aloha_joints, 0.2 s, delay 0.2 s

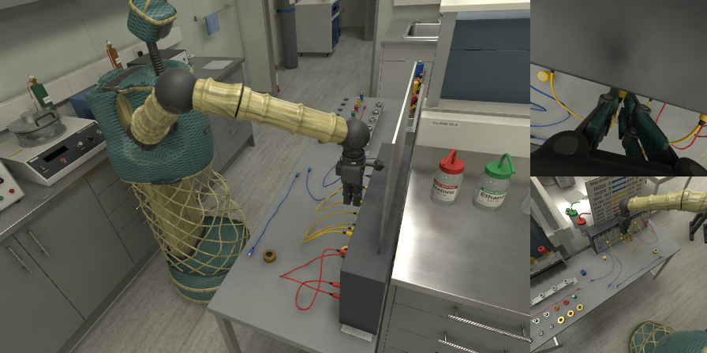R joints 131 30 26 79 -44 -64 26, 876 -359 172, 2 1 -100, -14 -99 -1, 12. Torso joints 614. Camera 915 -1163 875, -30 74 -60, 95 28 -12
[2.291, 0.531, 0.452, 1.382, -0.764, -1.118, 0.447, 0.10, 0.614]

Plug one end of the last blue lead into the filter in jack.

[2.312, 0.532, 0.449, 1.394, -0.760, -1.127, 0.450, 0.20, 0.614]
